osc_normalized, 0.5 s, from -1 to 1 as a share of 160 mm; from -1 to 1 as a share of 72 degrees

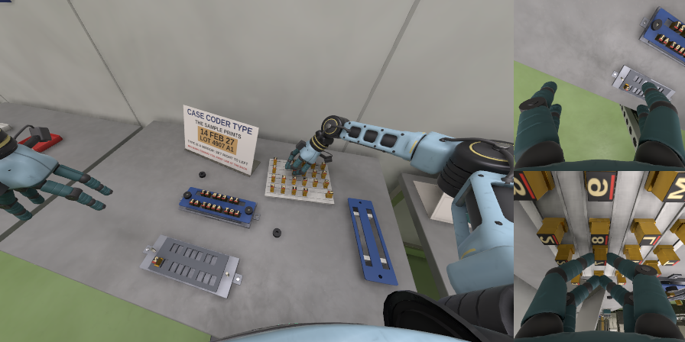R 569 -227 45, 14 46 -88, -96 29 0, 10, tips 19 -12 131, 19 15 132, -19 6 131, -19 -6 131. L 382 340 236, 0 0 -100, 0 -100 0, 112, tips 19 66 131, 19 -66 131, -19 -66 131, -19 66 131. Base. Camera 132 -13 539, 66 -11 -74, -17 -99 0

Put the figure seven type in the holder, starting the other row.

[-0.092, 0.167, 0.224, 0.000, 0.000, -0.004, 1.00, 0.000, 0.013, -0.010, 0.000, -0.021, -0.016, 0.000, -0.020, -0.015, 0.000, 0.021, -0.015, 0.000, 0.000, 0.000, 0.000, 0.000, 0.000, -1.00, 0.000, 0.000, 0.000, 0.000, 0.000, 0.000, 0.000, 0.000, 0.000, 0.000, 0.000, 0.000, 0.000, 0.000, 0.000]
